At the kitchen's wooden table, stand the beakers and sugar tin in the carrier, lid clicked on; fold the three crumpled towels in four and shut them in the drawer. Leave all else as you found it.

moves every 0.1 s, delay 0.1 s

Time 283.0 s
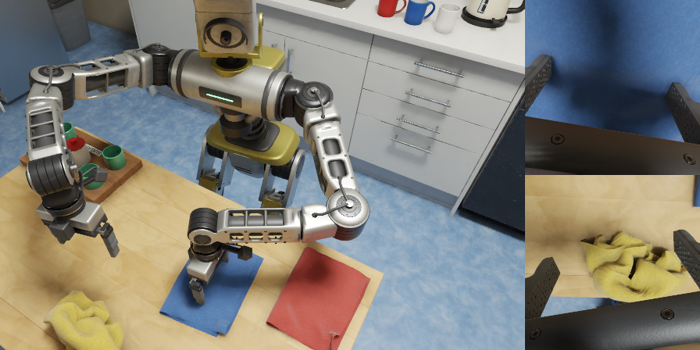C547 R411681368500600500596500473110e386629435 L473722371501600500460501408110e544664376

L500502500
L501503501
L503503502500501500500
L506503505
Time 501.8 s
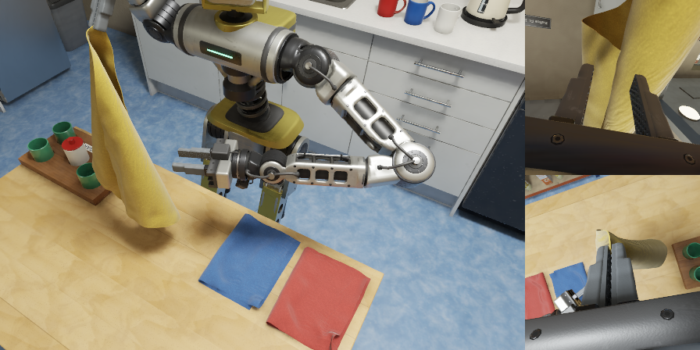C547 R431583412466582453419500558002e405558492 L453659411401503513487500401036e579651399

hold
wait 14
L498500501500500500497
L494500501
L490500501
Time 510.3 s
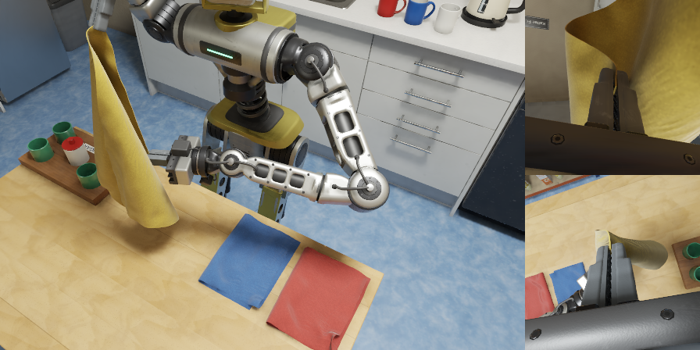C547 R431583412466582453419500558002e405558492 L432659413401503513487500401002e556660389

Le499488493
Le498487492
Le498488493
Le498488494
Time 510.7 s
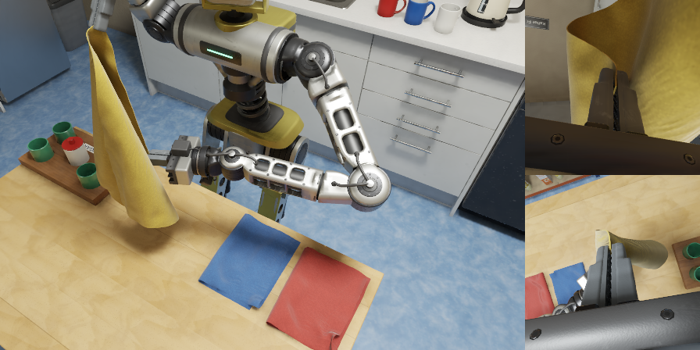C547 R431583412466582453419500558002e405558492 L432659413401503513487500401002e556656387

Le497486493
Le497487493
Le496486493
Le495483492
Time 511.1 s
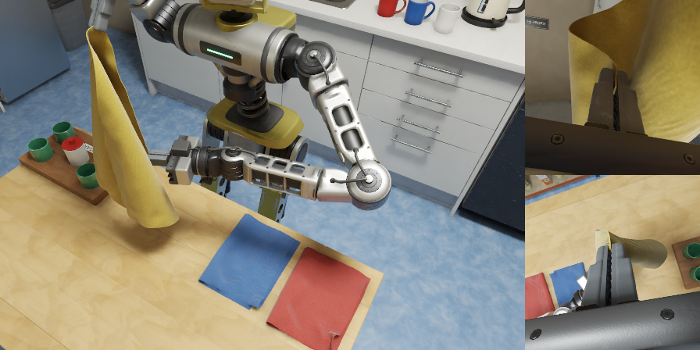C547 R431583412466582453419500558002e405558492 L432659413401503513487500401002e554649383

Le494481492
Le493480492
Le492478492
Le490476492
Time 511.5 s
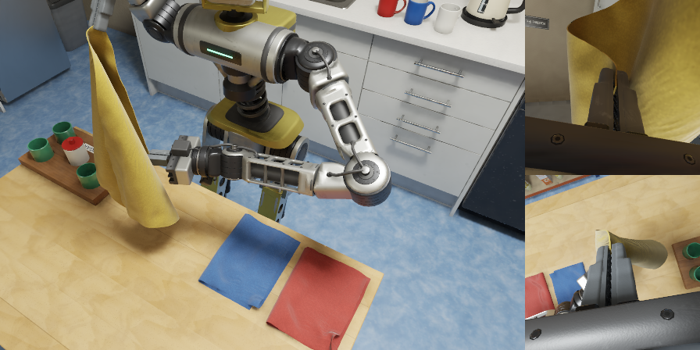C547 R431583412466582453419500558002e405558492 L432659413401503513487500401002e552643381

Le488473492
Le487470492
Le483467493
R499500501501500500500 L501499499500500499500e487473496
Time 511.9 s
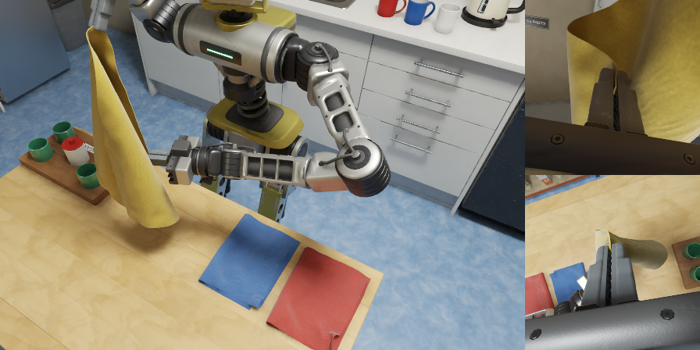C547 R431583412466582453419500558002e405558492 L432659413401503513487500401002e545628377

R499500501501501499500 L502498498500500498500
R499500501501502499500 L505498498499501497500
R498499502501504499500 L508497497499501496500
R496499504502505498500 L510495496499501494500
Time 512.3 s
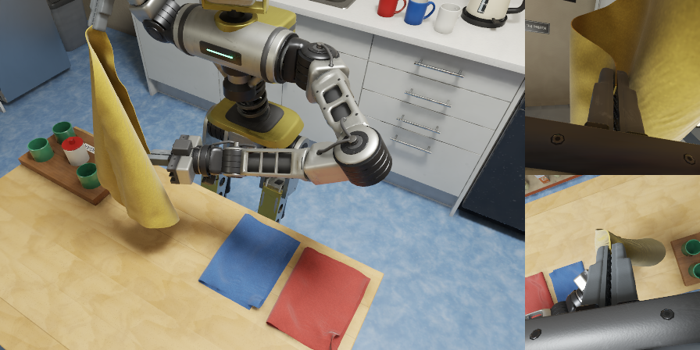C547 R430583412466583455420500560002e406558491 L433658412401507514486500401002e545623377

R495500505503506497500 L513494495499502492500
R494500505504508496500 L516494494498502489500
R494500505505510496500 L518492493498502488500
R493500507506511495500 L520491492498503487500
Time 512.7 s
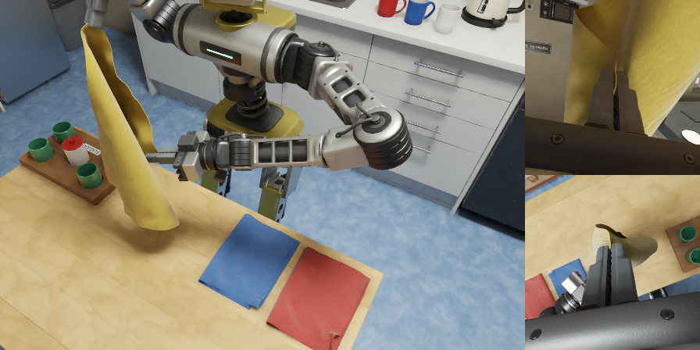C547 R428583415466587463427501569002e406558491 L439655410403520516484499401002e553615379

R492500507506512495500 L522490491498504485500
R492500507505512494500 L522489492498504485500
R492500507505512494500 L522488492497503485500
R492500507505513494500 L521486493497503486500
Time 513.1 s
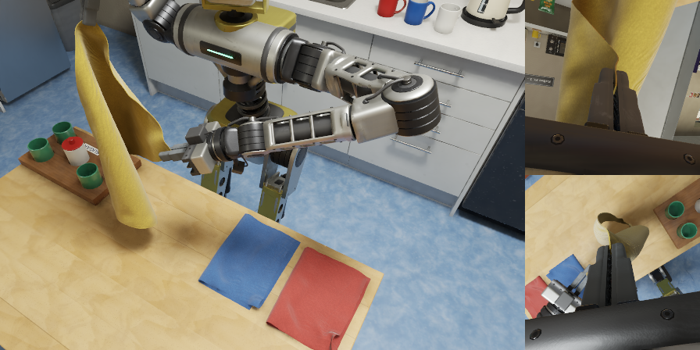C547 R425583418469592476441501580002e407558489 L449651406411541520479500402002e563602386

R493501507505513494500 L519484494497503487500e515484516
R493501506504513493500 L518483494497504487500e513493512
R493500506503513492500 L518482494497504487500e510495510
R493501506503513492500 L517482496497503487500e508496508
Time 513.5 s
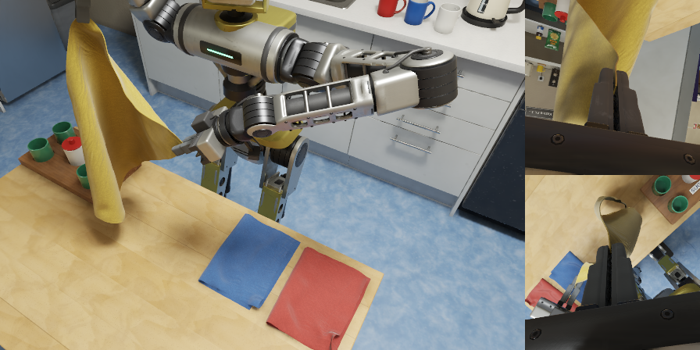C547 R422583421475596488458501591002e406558487 L458643403422559521474500404002e570594393

R493501506504513493500 L517482496496503487500e504497505
R494501505503513493500 L516482496496504487500e501497502
R495501505502513492500 L514481497497504488500e498495501
R495501505502513492500 L513480499497503489500e496495500
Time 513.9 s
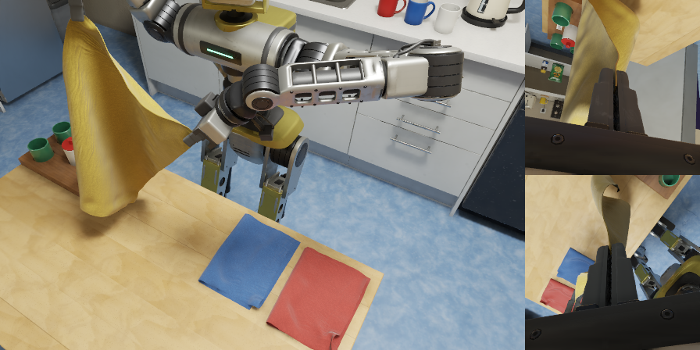C547 R419584423485599496476500597002e405559487 L465635401435573521469500405002e573593396

R495501505501513492500 L512479499496504489500
R496502505501513492500 L512480499496504489500
R496502505501513491500 L511480499497504490500
R497503504501513491500 L510480500497503490500
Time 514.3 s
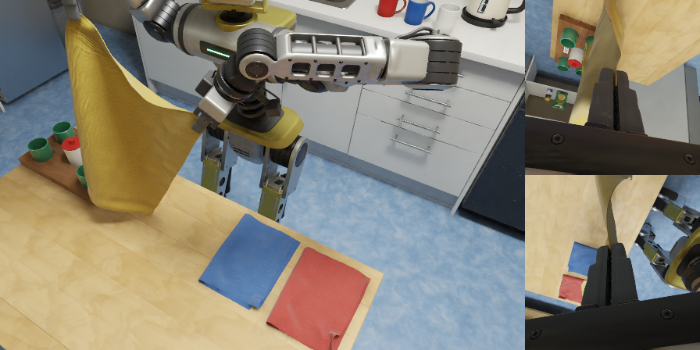C547 R417584425497600499496501600002e402561488 L470626400449584519464499407002e570589396

R497504504501513492500 L510481500496503490500
R497507504500513492500 L510483501496503489500
R498509504498513491500 L510485501496502489500
R498511504497513490500 L509487501496501490500e489489502
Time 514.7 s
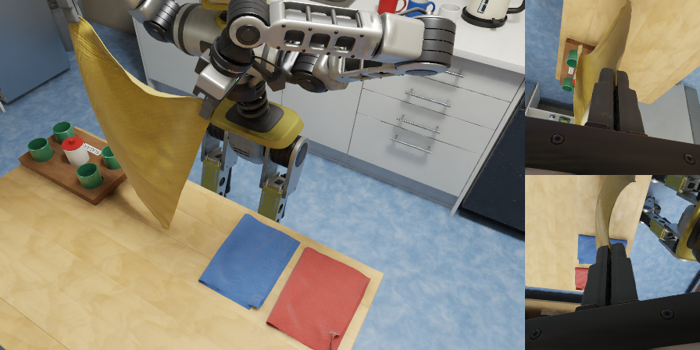C547 R416587427510599499516500599002e397563491 L475618400464592516461500408002e566582398

R499513504498512490500 L508489502496500490500e489491501
R500515503498512491500 L508490502496500490500
R500515502498512491500 L508490502496500490500
R500516503497509490500e480516514 L508490503496500490500
